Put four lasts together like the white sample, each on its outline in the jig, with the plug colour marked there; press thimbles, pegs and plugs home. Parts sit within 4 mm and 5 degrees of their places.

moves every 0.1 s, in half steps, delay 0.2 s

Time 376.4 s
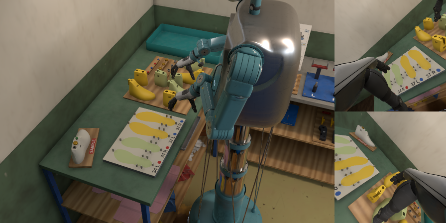C543 R514804649500600500402500522096t515488623i521606624m504606625e607736646 L512796572500600500598500478096t515512623i521394624m504394625e544750493

hold
Rt500506501i500494501m500494500 L494492492500502500500
Rt500511501i500489501m500488500 L484478478500504500500
Rt500512501i500488501m500488500 L470462458500506500500
Rt500512500i500488500m500488500 L458446442500510500500
Rt500512500i500489500m500488500 L452438434500512500500
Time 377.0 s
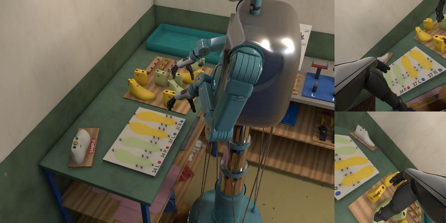C543 R514804649500600500402500522086t515496624i521596626m504598625e607736646 L510792569500600500597500476096t515512623i521394624m504394625e543750491

Rt500512500i500489500m500488500 L450434432500512500500e456482434
Rt500506500i500495500m500493500 L448432430498512500500e452476434
Rt500511500i500494500 L448432430498512500500e456472434
Rt500501500i500498500m500498500 L448432428500510500500e460468436
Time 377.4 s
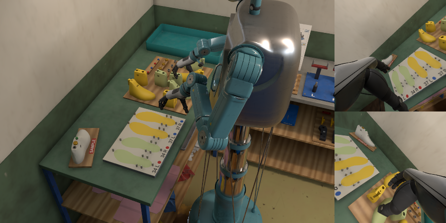C543 R514804649500600500402500522057t515511624i521583626m504583625e607736646 L500779555500600500595500468096t515512623i521394624m504394625e536748478

Rt500503500i500496500m500496500 L448432428500510500500e462462434
Rt501510498i500492499m500494499 L448432430500512500500
Rt502524495i500483497m500491498 L448432430500512500500
Rt500503500i500498500m500498500 L448434430500512500500
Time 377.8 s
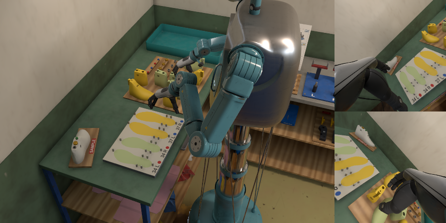C543 R514804649500600500402500522048t515515624i521578626m504579625e607736646 L489764540500600500592500460096t515512623i521394624m504394625e527741463

Rt499491502i500507501m500502501 L448434430498512498500
Rm500504501 L448432430498512498500
L450432430500512500500
Rt500497500i500501500 L450432428500512500500
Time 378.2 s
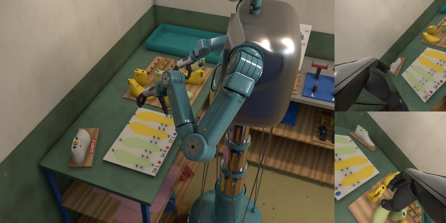C543 R514804649500600500402500522040t515521624i521575625m504576625e607735646 L478750525500600500588500452096t515512623i521394624m504394625e521730450

L448432428500512500500
L448432430500512500500
L448434430500512500500
L448432430500510500500
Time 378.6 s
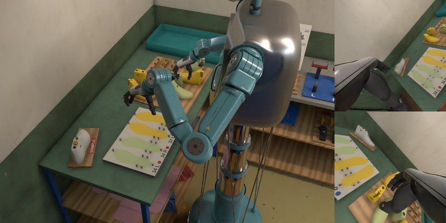C543 R514804649500600500402500522046t515516625i521577626m504578625e607735646 L467735509500600500583500444096t515512623i521394624m504394625e518717438

L450432430500510500500
L452434430500512500500
L452438434500512500500
L460450446500508500500
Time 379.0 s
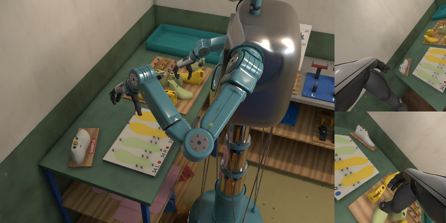C543 R514804649500600500402500522046t515516625i521577626m504578625e607735646 L456721494500600500578500437096t515512623i521394624m504394625e517706431

L472466462500506500500
L486480480
hold
hold
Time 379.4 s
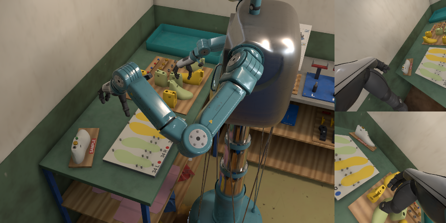C543 R514804649500600500402500522046t515516625i521577626m504578625e607735646 L449711484500600501573500432096t515512623i521394624m504394625e515700430

L500500500
R498500498
R494498494498500500500
R486494488494502500500
R478492480490504502500e482502508
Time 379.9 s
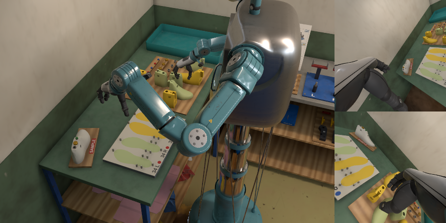C543 R514804649500600500402500522046t515516625i521577626m504578625e607736646 L449711484500600500573500432096t515512623i521394624m504394625e514700430

R470488470488504502500e476500512
R462484462486504502500e468502512
R456478456482504500500e460502512
R452474450480506500500e454500514
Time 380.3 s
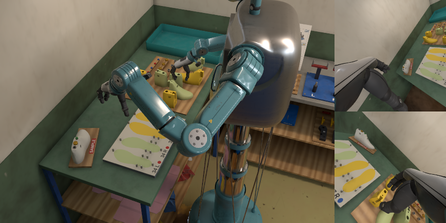C543 R510803644499600494403501524046t515516625i521577626m504578625e604736647 L449711484500600500574500432096t515512623i521394624m504394625e514700430

R448470444478506500500e448498516
R448466440476508498500e444496518
R450462440476508496500e438490520
R454458440478508492500e434484522
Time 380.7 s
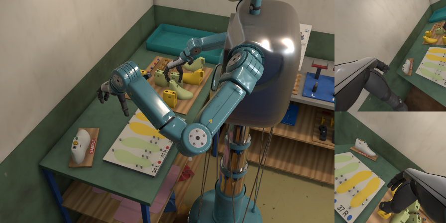C543 R501798635499598482404504527046t515516625i521577626m504578625e594736650 L449711484500600500574500432096t515512623i521394624m504394625e514700430

R458456442478510490500e432480522
R462454446480512488500e430474522
R468454454484514484500e430468522
R474456460486516482500e430460524
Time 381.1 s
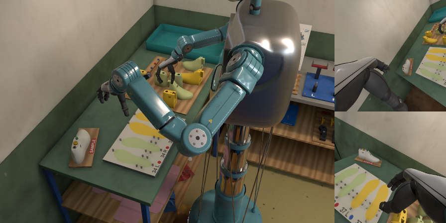C543 R491790621501594466406513532046t515516625i521577626m504578625e581734654 L449711484500600500574500432096t515512623i521394624m504394625e514700430

R478458468490518480500e430456522
R484460478494520480500e434450520
R490462486498524478500e436444520
R494464496500526476500e440440518
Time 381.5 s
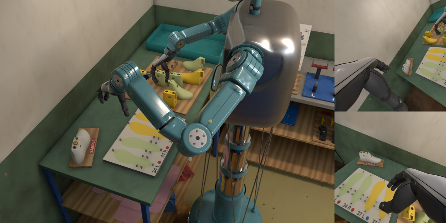C543 R484779610508589455414529541046t515516625i521577626m504578625e566726658 L449711484500600500574500432096t515512623i521394624m504394625e514700430

R498466506504528476500e442436514
R500466518510532478500e448430514
R502466530514534480500e454430512
R504464542516538480500e462430510
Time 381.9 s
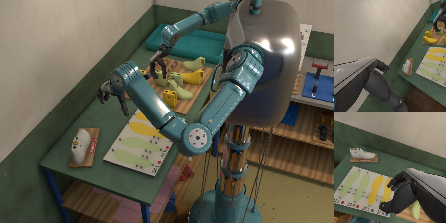C543 R483771609514587453429542556046t515516625i521577626m504578625e553713662 L449711484500600500574500432096t515512623i521394624m504394625e514700430

R506462552520540482500e466426508 L500500500
R508460558522540486500e474426508
R510458564524542488500e478424506
R514454566524544492500e486426506
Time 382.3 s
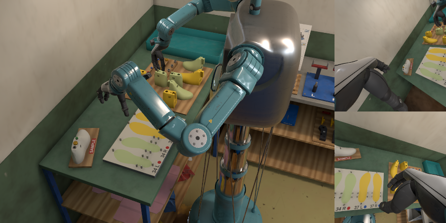C543 R484764618514590459454542578046t515516625i521577626m504578625e544698664 L448711484500600500574500432096t515512623i521394624m504394625e514700430

R514452568524544494500e494432506
R516452568524542494500e494436502
R518452568524540496500e496442502
R518452562524538498500e502446500
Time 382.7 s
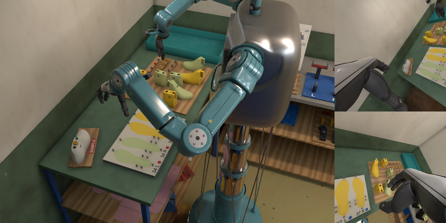C543 R486755632508596472484529594046t515516625i521577626m504578625e542683666 L448711484500600500574500432096t515512623i521394624m504394625e514700430

R518454556522534500500e504450500
R520458550520532500500e506458500
R518462544518528500500e506464500
R516468538514524500500e504470498
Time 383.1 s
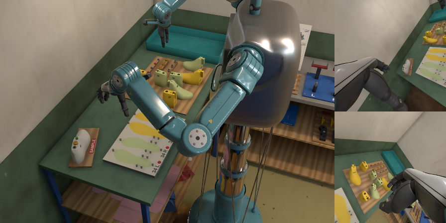C543 R490745646503599486512513598046t515516625i521577626m504578625e542671666 L448711484500600500574500432096t515512623i521394624m504394625e514700430

R514472530512520502500e504474498
R512478522510516502500e506480500
R508486514506510500500e504488500
R504494508e500492498
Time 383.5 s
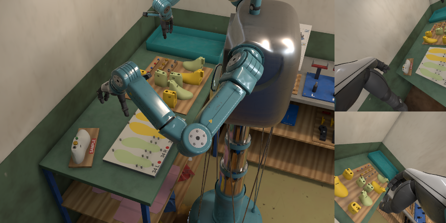C543 R493738654501600496529504596046t515516625i521577625m504578625e544664667 L449711484500600500574500432096t515512623i521394624m504394625e514700430

R500498504502502500500e500500500
hold
R500500500
hold
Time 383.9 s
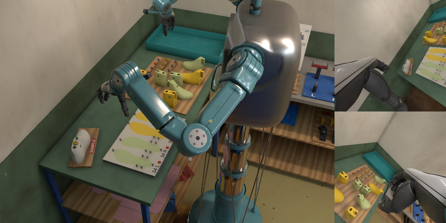C543 R495735657500600500535500594046t515516625i521577625m504578625e544662667 L448711484500600500574500432096t515512623i521394624m504394625e514700430

L500502500
R500506500e502508502 L500506500
R500514500e502528506 L500512500e498512500
R500522500e504544508 L500520500e498520500
R500528500e504550506 L500528500e498528500
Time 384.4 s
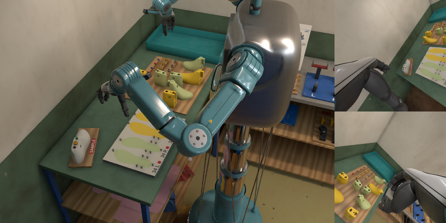C543 R494735657500600500535500594046t515516625i521577626m504578625e544663667 L448711484500600500574500432096t515512623i521394624m504394625e514700430

R500536500e504556506 L500536500e500534500
R500542500e502562506 L500544500e502538498
R500550500e502564504 L500550500e502542498
R500554500e502568504 L500554500e502546498
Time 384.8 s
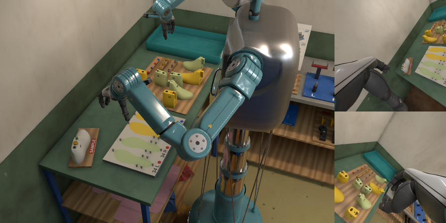C543 R494741657500600500535500594046t515516625i521577625m504578625e545674668 L448716484500600500574500432096t515512623i521394624m504394625e514706430

R500550500e502564504 L500550500e500546500
R500544500e502558504 L500544500e498542500
R500544500e500556502 L500544500e498542500
R500546500e500556502 L500544500e498542500
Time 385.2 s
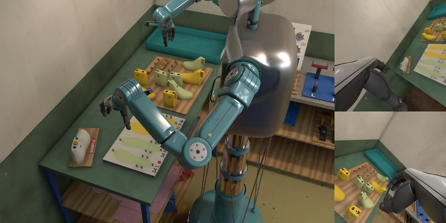C543 R495751657500600500535500594046t515516625i521577625m504578625e546687669 L448727484500600500573500432096t515512623i521394624m504394625e515716430

R500542500e500554502 L500542500e498540500
R500542500e500552502 L500542500e498540498
R500544500e500554502 L500544500e498542498
R500546500e500558502 L500546500e498544500
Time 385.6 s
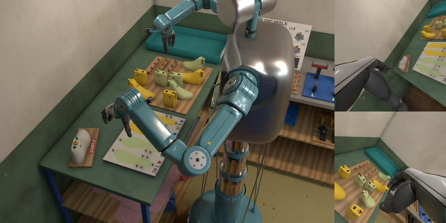C543 R495761657500600500535500594046t515516625i521577625m504578625e546699670 L448736484500600500574500432096t515512623i521394624m504394625e515725430

R500544500e500554502 L500544500e498542500
R500540500e500552502 L500540500e498540500
R500540500e500550502 L500538500e498538498
R500540500e498548502 L500540500e496538498
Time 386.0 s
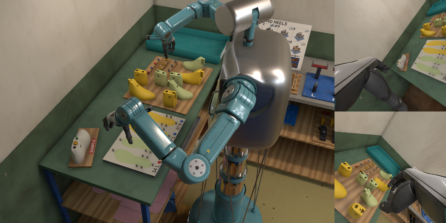C543 R495770657500600500535500594046t515516625i521577625m504578625e546711670 L448746484500600500574500432096t515512623i521394624m504394625e515734429

R500542500e498548502 L498544500e496542498
R498544500e498548502 L498546500e496544500
R498546500e498546502 L500546500e498544498
R500548500e496546502 L500546500e498542498
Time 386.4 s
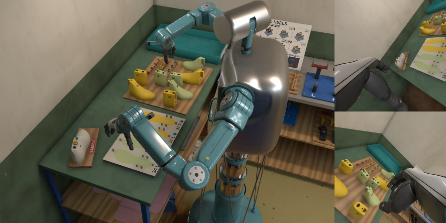C543 R495780657500600500535500594046t515516625i521577626m504578625e546721671 L448756484500600500573500432096t515512623i521394624m504394625e514743429

R502546500e498544504 L500546500e498542498
R500544500e498542504 L500544500e498542498
R500542500e496542504 L500542500e498540498
R500542500e496542504 L500542500e498538498
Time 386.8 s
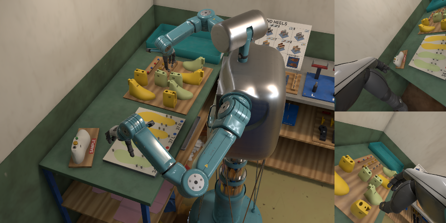C543 R494790657500600500535500594046t515516625i521577626m504578625e545731672 L448766484500600500574500432096t515512623i521394624m504394625e514752428

R500540500e496540504 L500540500e498538498
R500540500e496538504 L500540500e498538498
R500540500e496538504 L500540500e498536496
R500540500e496540504 L500542500e498538496
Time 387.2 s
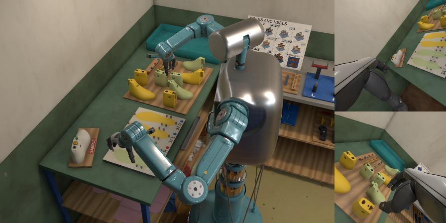C543 R494799657500600500535500594046t515516625i521577625m504578625e545740672 L448775484500600500574500432096t515512623i521394624m504394625e514761427

R500542500e496540504 L500542500e498538496
R500540500e496538504 L500540500e498536496
R500536500e496538504 L502536500e496534496
R500530500e496536506 L502530500e494534498
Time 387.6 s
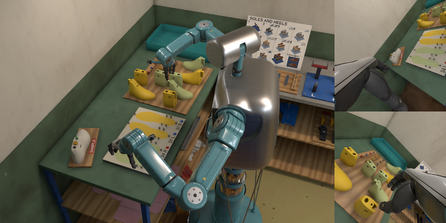C543 R494807657500600500535500594046t515516625i521577625m504578625e544748673 L448782484500600500574500432096t515512623i521394624m504394625e514769427

R500522500e498526504 L500522498e496524498
R500512500e500514502 L500512498e498512498
Le500502498
hold
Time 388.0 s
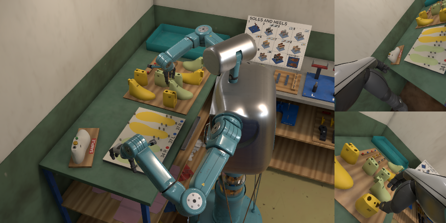C543 R494814657500600500535500594046t515516625i521577625m504578625e543755674 L448790484500600500574500432096t515512623i521394624m504394625e513776426

R500502500
hold
hold
hold
Re500482500
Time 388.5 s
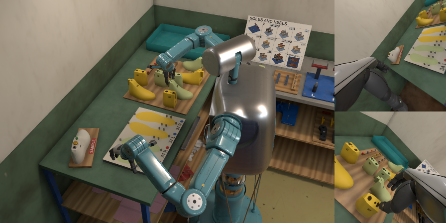C543 R495815657500600500535500594046t515516625i521577625m504578625e543756674 L448790484500600500574500432096t515512623i521394624m504394625e513776425

Re492464494
Re496458496
Re492460492
Re492456492
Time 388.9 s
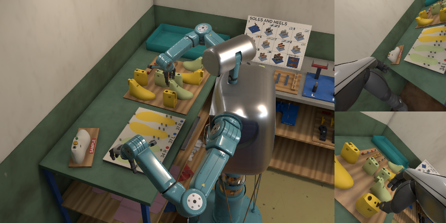C543 R494815657500600500535500594046t515516625i521577626m504578625e543752674 L448790484500600500574500432096t515512623i521394624m504394625e513776425

Re492454486
Re492452486
hold
hold
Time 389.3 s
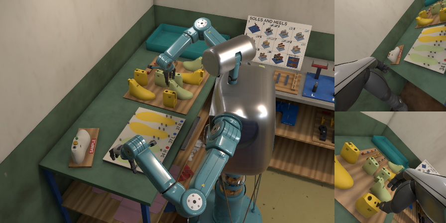C543 R494815657500600500535500594046t515516625i521577625m504578625e541743672 L448790484500600500574500432096t515512623i521394624m504394625e513776425

hold
hold
R500516500
R500536500e488512496
R500554500e484518496
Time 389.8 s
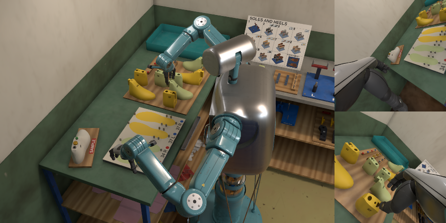C543 R494815657500600500535500594046t515516625i521577625m504578625e540740671 L448790484500600500574500432096t515512623i521394624m504394625e513776425

R500562500e486534498
R502554500e494540504
R500538500
R500518500
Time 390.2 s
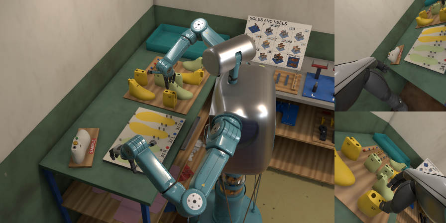C543 R495825657500600500535500594046t515516625i521577626m504578625e537744670 L448790484500600500574500432096t515512623i521394624m504394625e513776425

hold
R500500500
hold
hold
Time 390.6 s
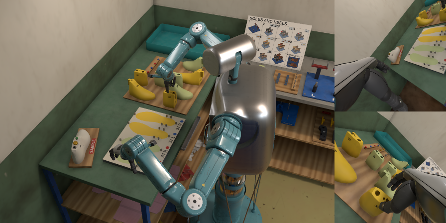C543 R495830657500600500535500594046t515516625i521577625m504578625e537748670 L448790484500600500574500432096t515512623i521394624m504394625e513776425

R500514500
R502530500498500500500e496524500
R502538498e498534502
R502538500e500532502
R502530500
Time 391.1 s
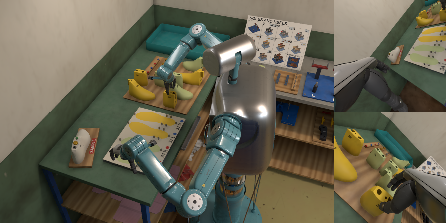C543 R495833657500600500535500594046t515516625i521577625m504578625e536750670 L448790484500600500574500432096t515512623i521394624m504394625e513776425

R500522500
hold
R500504500
hold
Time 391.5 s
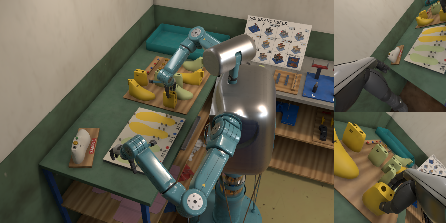C543 R495840657500600499535501594046t515516625i521577625m504578625e536755670 L448790484500600500574500432096t515512623i521394624m504394625e513776425

Rt500506500i500494500m500495500
Rt500512500i500489500m500489500
Rt500513500i500488500m500488500
Rt500501500i500499500m500500499
Rt501516496i500491497m500497498
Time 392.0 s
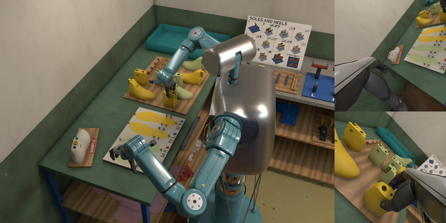C543 R495840657500600499535501594037t515520625i521572626m504572626e536755670 L448790484500600500574500432096t515512623i521394624m504394625e513776425

Rt503531490i499482494m500492496
Rt504540484i499475491m500488496
Rt504538485
Rt504539485i499473491m501486496
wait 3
R500478500
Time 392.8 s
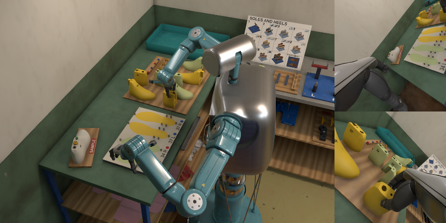C543 R495840657500600499535501594034t515523625i521571625m504572625e536755670 L448790484500600500574500432096t515512623i521394624m504394625e513776425

R500450500
R500420500
R500398500e522452508
R498388500e522448506
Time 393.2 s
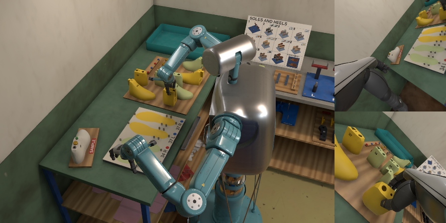C543 R495833657500600499535501594034t515523625i521571625m505572625e537753671 L448790484500600500574500432096t515512623i521394624m504394625e513776425

R496392498500496500500e520454502
R490414490500484498500
R484440482502474498500
R478470476502466500500
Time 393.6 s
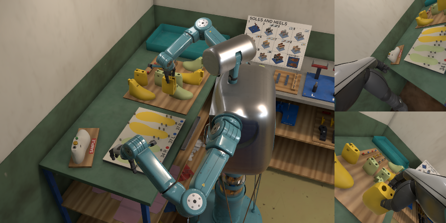C543 R494811657500600499533501594034t515523625i521571625m505572625e542744673 L448790484500600500574500432096t515512623i521394624m504394625e513775425

R474490474500462500500
R474498474500460500500
R476500472500460500500
R478498474500462500500
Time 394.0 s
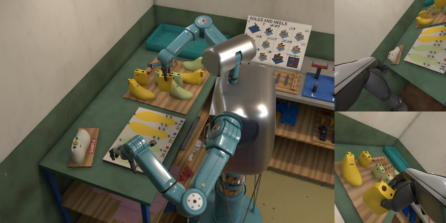C543 R490805653500600500512500599034t515523625i521571625m505572625e542740672 L448790484500600500574500432096t515512623i521394624m504394625e514775425

R478498474500462500500e500490498
R480498476498462502500e504492500
R482498476500460502500e506496502
R486498478500460500500e508498504
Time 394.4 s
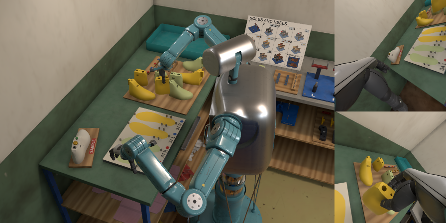C543 R486805647501600500483500598034t515523625i521571625m505572625e540739671 L448790484500600500574500432096t515512623i521394624m504394625e513776425

R488500478500460500500e510502506
R488498480498462500500e514502508
R492500480498462500500e516500508
R494498480500462502500
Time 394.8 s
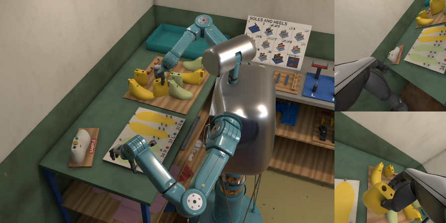C543 R482805642500600500451500587034t515523625i521571625m505572625e542739671 L448790484500600500574500432096t515512623i521394624m504394625e513776425

R496498480500462500500
R496498482500462500500
R498500484500460500500
R502500484500460500500
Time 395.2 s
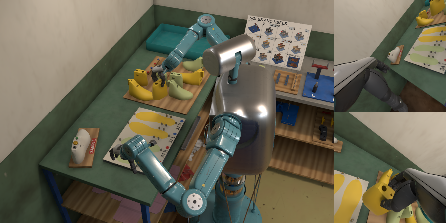C543 R481805637501600500429500570034t515523625i521571625m505572625e545739673 L448790484500600500574500432096t515512623i521394624m504394625e513776425

R504498484498462500500
R506498484498462500500
R506498486500460502500e532506512
R508498486500460502500e532502510
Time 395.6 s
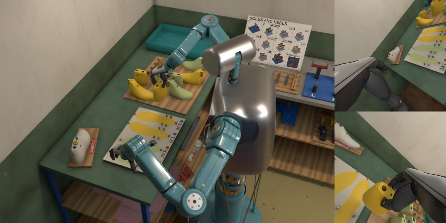C543 R481805634501600500412500547034t515523625i521571625m505572625e550741676 L448790484500600500574500432096t515512623i521394624m504394625e513776425

R508498486500462500500
R508498486498462498500
R508498488498462500500
R508498488500462500500
